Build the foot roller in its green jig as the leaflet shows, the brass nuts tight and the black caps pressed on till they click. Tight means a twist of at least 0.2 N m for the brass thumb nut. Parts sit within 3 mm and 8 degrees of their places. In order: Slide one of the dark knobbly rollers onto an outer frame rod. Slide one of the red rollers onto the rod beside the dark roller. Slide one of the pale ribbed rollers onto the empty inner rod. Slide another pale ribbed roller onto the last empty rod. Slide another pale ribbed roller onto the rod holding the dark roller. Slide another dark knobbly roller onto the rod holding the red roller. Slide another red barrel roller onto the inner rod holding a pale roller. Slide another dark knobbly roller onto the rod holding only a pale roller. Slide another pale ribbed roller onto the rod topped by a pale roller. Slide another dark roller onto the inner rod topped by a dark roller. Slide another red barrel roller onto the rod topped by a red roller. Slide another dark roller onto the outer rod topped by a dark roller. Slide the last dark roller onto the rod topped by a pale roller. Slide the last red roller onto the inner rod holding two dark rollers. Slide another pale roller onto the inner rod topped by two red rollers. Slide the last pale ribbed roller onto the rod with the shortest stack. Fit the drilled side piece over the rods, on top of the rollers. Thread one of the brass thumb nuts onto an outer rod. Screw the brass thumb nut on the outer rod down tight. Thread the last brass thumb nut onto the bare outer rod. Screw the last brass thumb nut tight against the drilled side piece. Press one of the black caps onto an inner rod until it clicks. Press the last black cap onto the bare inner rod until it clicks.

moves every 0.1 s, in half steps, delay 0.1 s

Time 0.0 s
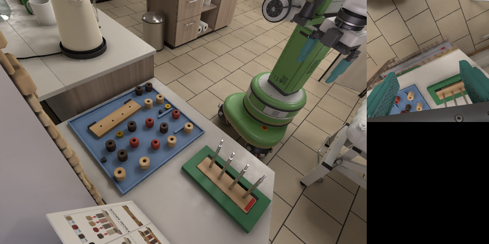C551 R606580370500600500546500411094e673540415

hold
R500496500
R500486500e500488500
R500474500e500472500
R499462502e500460500
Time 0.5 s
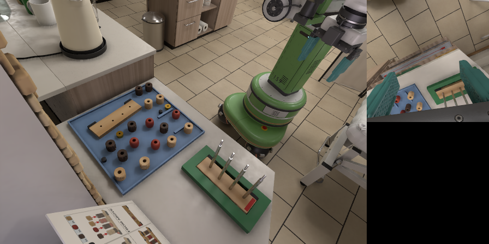C551 R606577370500600500546500411094e673537415

R499452502e500456500
R500444500e498452499
R500446500e498452499
R500454500e500454500
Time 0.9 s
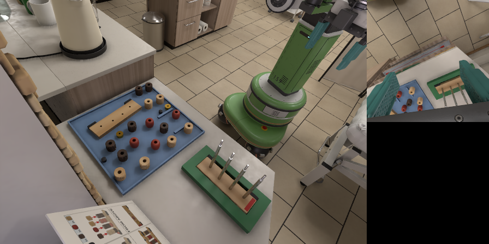C551 R606568370500600500546500411094e673530415

R500454500e500454500
R500454500e500454500
R500452500e500454500
R500456500e500456500
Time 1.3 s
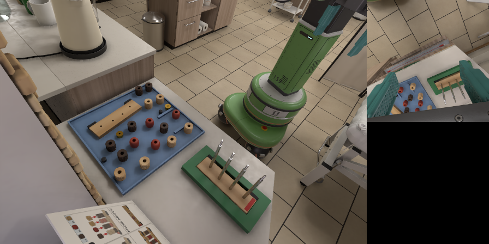C551 R606558370500600500546500411094e673520415

R500458500e500458500
R500458500e500458500
R502456501e500456500
R501456503e502456501
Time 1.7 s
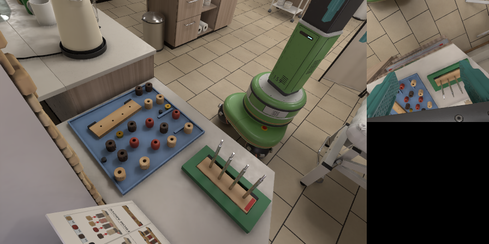C551 R606549370500600500546500411094e673511415

R499458502e502456501
R500466500e503460499
R500478500e504472501
hold
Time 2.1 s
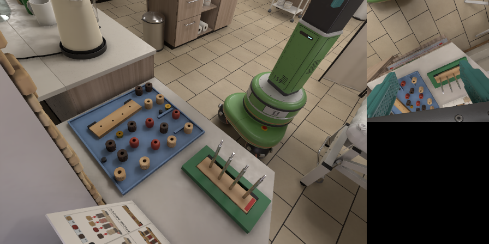C551 R606541370500600500546500411094e673502415

hold
hold
hold
hold
B501501500
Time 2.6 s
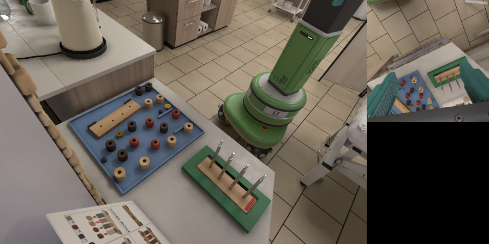C551 R606540370500600500546500411094e673500415

B505504500
B513509500
B521515500
B528520500
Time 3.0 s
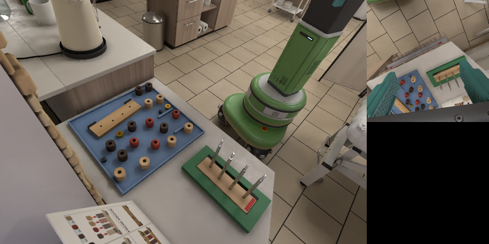C551 R605540367500600500546500411094e672500412

B533523500
B536526500
B538527500
B537526500
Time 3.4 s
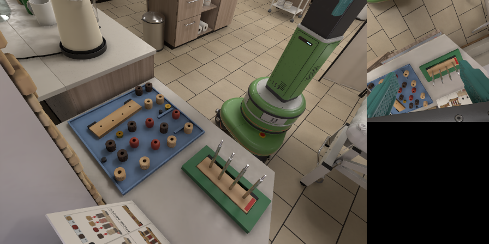C551 R597540352500600500546500411094e664500396

B534524500
B530521500
B523517500
B515511500
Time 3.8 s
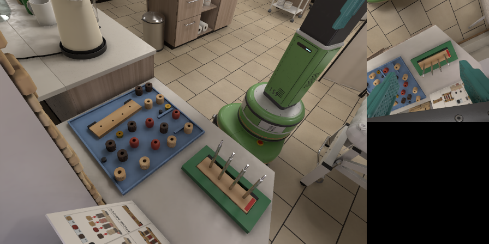C551 R588540336500600500546500411094e655500380

hold
hold
hold
hold
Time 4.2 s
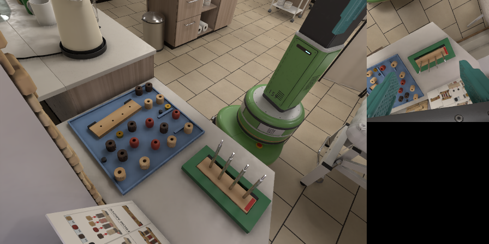C551 R586540332500600500546500411094e653500376

hold
hold
R483510488494500511500
R463520472486500521500
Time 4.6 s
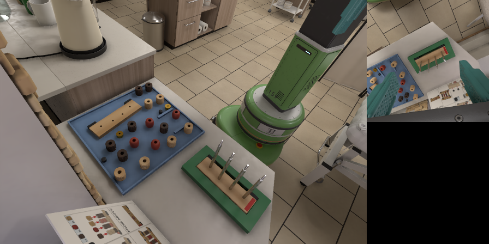C551 R585541331497600499546500411094e654502376

R441530456480498533500e509550486
R424532446475496542500
R408526436471492551500
R397514432469488557500e502586477
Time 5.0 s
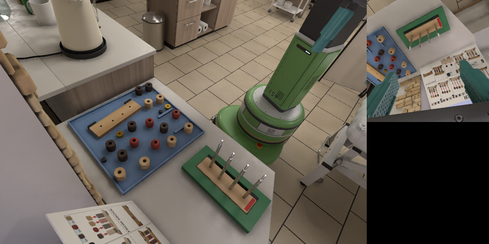C551 R572547321474595484548499412094e655510373

R390498432471486560500e495586477
R389486436472484562500e487584476
R390474440475482565500e481586474
R392464445476482568500
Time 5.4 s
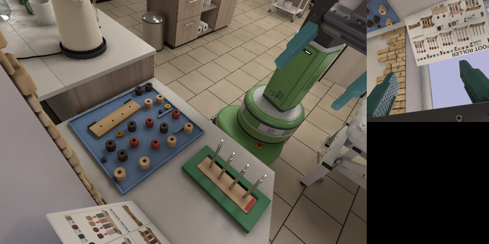C551 R546545306437567460558506419094e652532366

R393454454480484569500e462586474
R397448462484486571500e450582472
R400444471486490569500e442588473
R404446479490492571500e428602477
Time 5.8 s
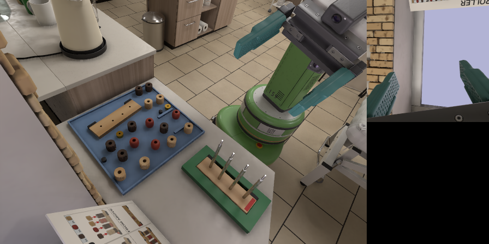C551 R525535297419525447558526423094e642550360

R409450487491492573500e408622485
R414458491496494573500
R420468497502494573500
R427480502506494572500
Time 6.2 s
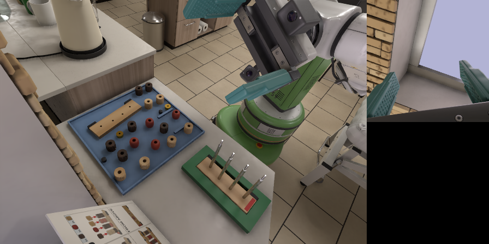C551 R508527295418486444544548424094e627569358

R432502508514492569500
R437518512520492564500e329624582
R443534516523494555500
R454536518522496546500
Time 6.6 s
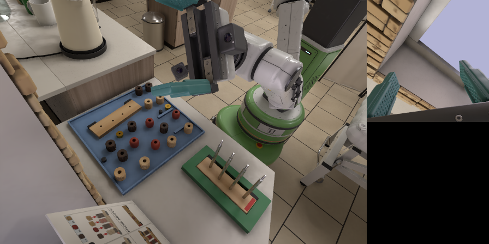C551 R494527297435457437518571432094e593598369

R457542519524500540500
R459544521525502536500
R460544524527502533500
R461542527527504531500
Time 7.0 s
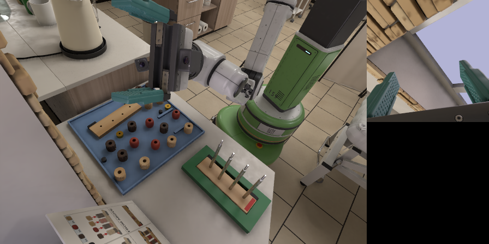C551 R485535301447452430496584446094e570610387

R463542527529504531500
R464544525534506531500
R463550527536508530500e438504580
R467558527538506530500e446500583
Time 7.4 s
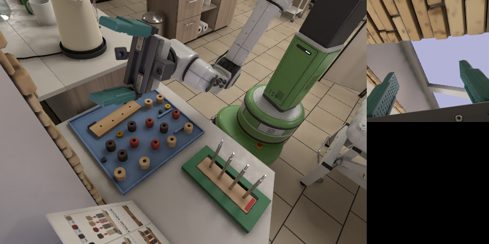C551 R476546308455459421471591470094e551613408

R469568527543504528500
R470584530548504525500
R474602531553502523500
R478616533557500518500
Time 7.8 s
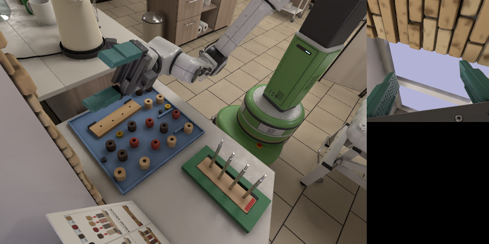C551 R470561313458476413455589497094e543612422

R482620534559498514500
R489620538559496512500
R492618546558496510500e474478567
R494614553559494508500e476478562
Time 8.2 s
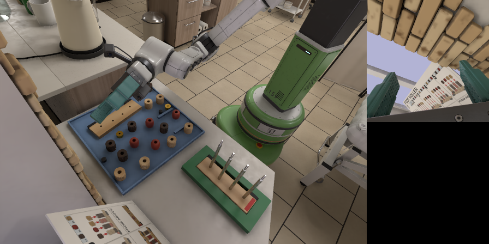C551 R467589322460514410445575536094e535608442

R496610560559492508500
R495606568559492506500
R497602575560492504500
R497594586564492505500
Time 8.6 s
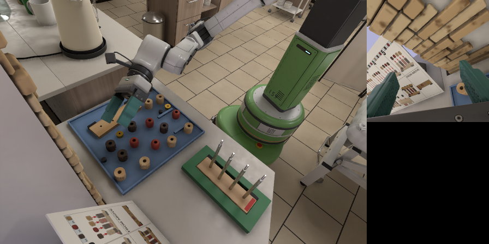C551 R466609334462545419440555558094e531604452

R496582596566492506500
R497566599566490504500
R497548594564490505500
R495530581554492504500
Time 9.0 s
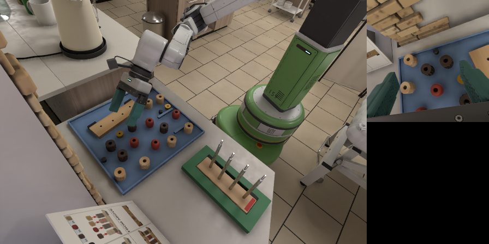C551 R466626354464576445434521572094e524594462

R495518564541494504500
R497508539527496503500
R499502515513498500500
hold
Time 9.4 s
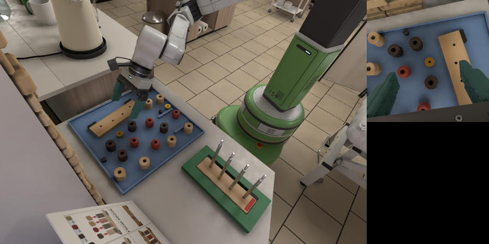C551 R465630366464586465431500572094e518584466

hold
R500498500
hold
hold
R501498498
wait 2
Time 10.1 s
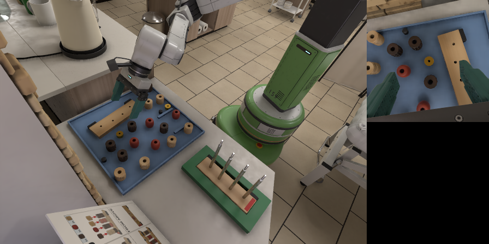C551 R465630366464587466431500572094e518584465

R500502500500500500460
R504518501500500500460
R509536503500500500460e519526500
R513554507500500500460
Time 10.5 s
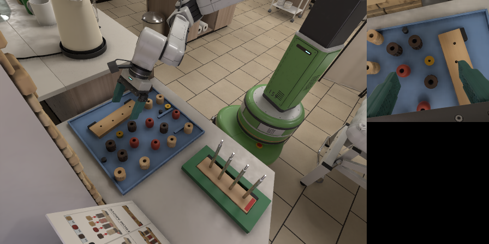C551 R465632366464587466431500572086e518584465

R514564507500500500466
R513558507
R511542506
R505522504
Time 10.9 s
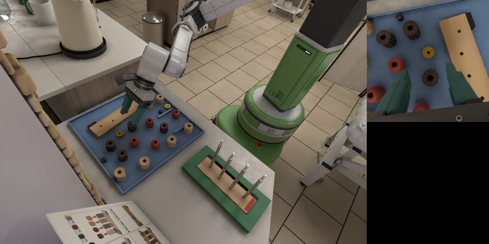C551 R468644367464587466431500572050e523591465

R502506501
hold
hold
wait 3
R500520500
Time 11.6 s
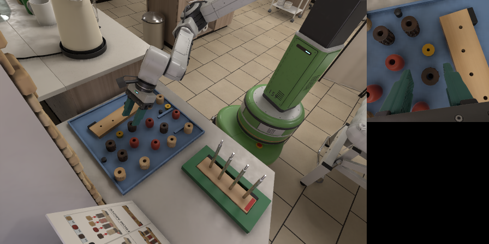C551 R468646367464587466431500572048e524592465

R500542500
R500552500
R500544500
R499526502
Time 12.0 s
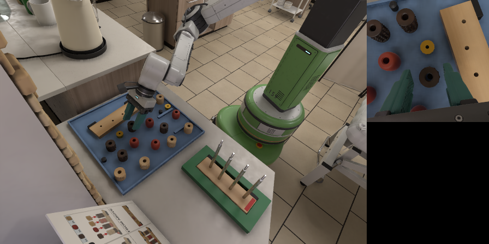C551 R468653367464587466430500572048e526595464

hold
hold
R500498500500500500475
hold
hold
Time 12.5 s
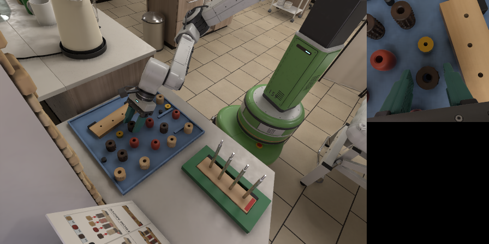C551 R468656367464587465430500572048e527596464

hold
hold
hold
hold
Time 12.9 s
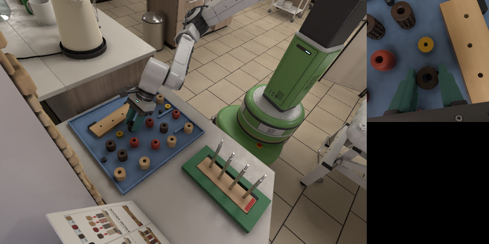C551 R468656367464587465430500572033e527596463

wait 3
R500476500
R503450499
R506424496
R514412490
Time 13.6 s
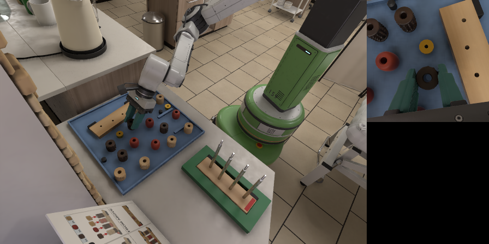C551 R468651367464587465431500572033e526594465

R536416475e486484497
R559430459
R575444450500500500500
R580448448
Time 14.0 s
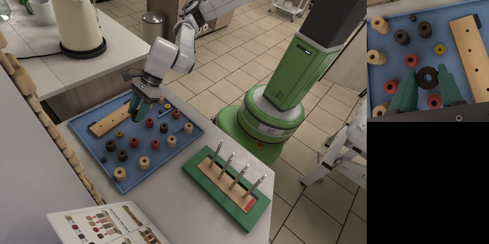C551 R476635362464587465430500572033e522590464

R583450444
R581450444
R581450444
R583450444
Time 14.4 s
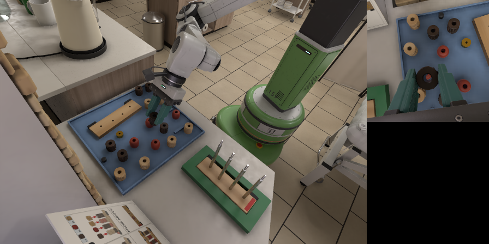C551 R493624351464587465431500572033e519590454

R586454443
R586460443
R586466441
R589470440
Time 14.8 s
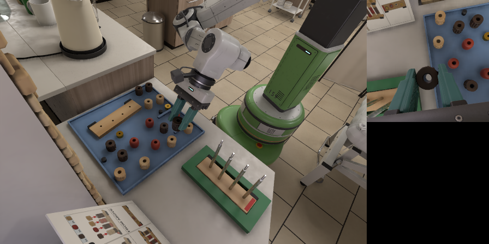C551 R511614339464587465431500572033e516589439

R589474440
R589478440
R591484439e512484405
R592490437e500456404
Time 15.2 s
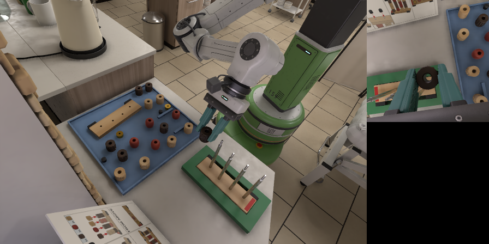C551 R532608325464587465431500572032e518587414

R591496439e491430404
R591498439e497418401
R590500443e514434405
R585500445e534466415
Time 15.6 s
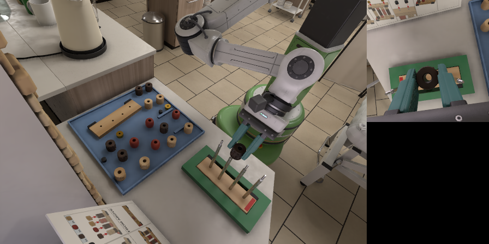C551 R549607313464587466431499572032e518575398

R567502456
R547500468
R524500485
hold
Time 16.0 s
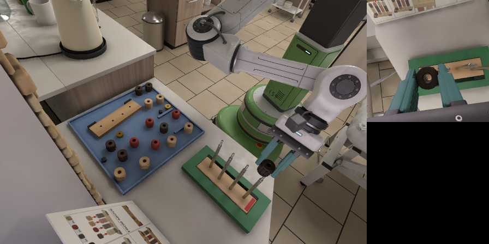C551 R563608303464587466431500572032e525571383

R500500500
hold
hold
R501516498
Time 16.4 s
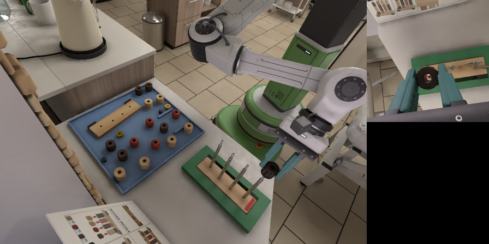C551 R564608303464587465430500572032e526571382

R503534499
R503546499
R500550500
R500558500
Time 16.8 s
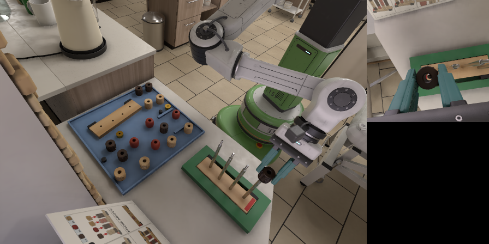C551 R565615302464587465430500572032e527574383

R502568501
R500586500
R500600500
R500602500
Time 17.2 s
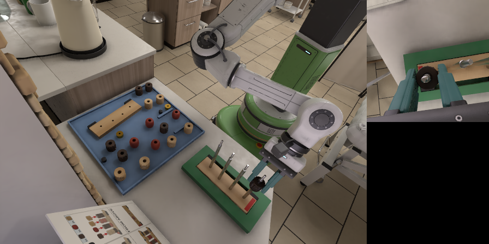C551 R565632302464587466431500572032e529580386

R501592503
R502570501
R500548500500498500510
R500524500500498500506
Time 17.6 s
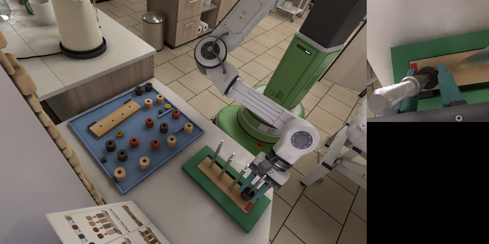C551 R565649302464587465430500572032e533588388

hold
hold
hold
hold
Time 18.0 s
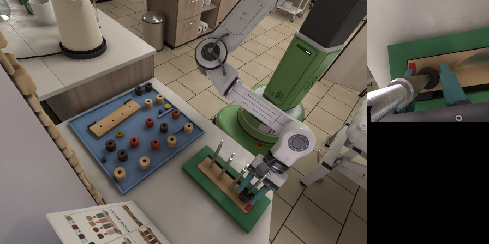C551 R565651302464587465430500571038e533589389

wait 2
R516490516
R533478533
R542470549
R538468556e493504514
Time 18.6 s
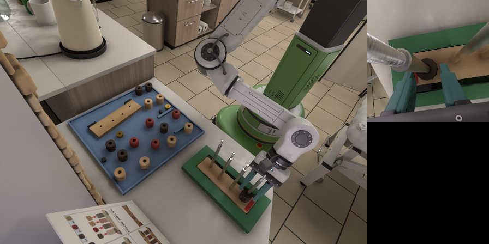C551 R568649306464587465430500571038e533589390

R510476563500502500500e479502531
R474486567500502500510
R444496574
R430500577
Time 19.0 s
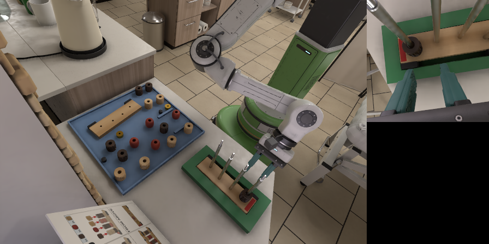C551 R570644319464586465430500572038e529590397

R422502578
R419502580
R415504572
R410502564
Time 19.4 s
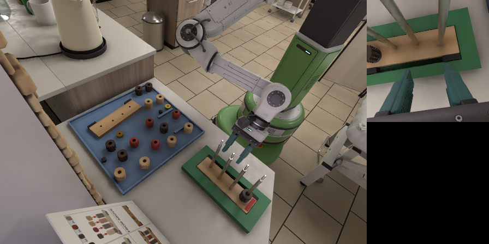C551 R552644337464587465430500572048e514585422

R401502552
R396502542
R393504528
R390502517
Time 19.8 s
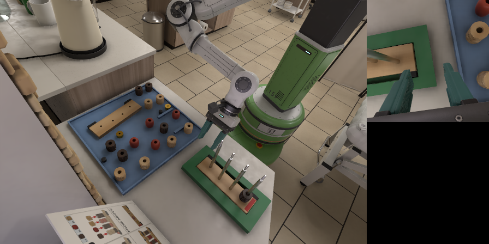C551 R534645347464587465430500572048e509577436

R387500507
R387500501
R392502498
R399502498
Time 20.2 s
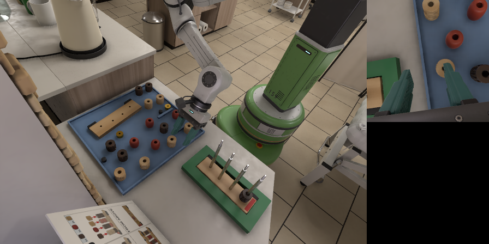C551 R510645349464587465430500572048e505568445

R420500499
R443500499
R471498498
R490498499
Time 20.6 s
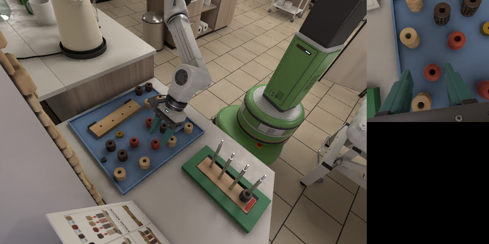C551 R493646349464587465430500572048e503562447

hold
hold
R502522501
R502544501
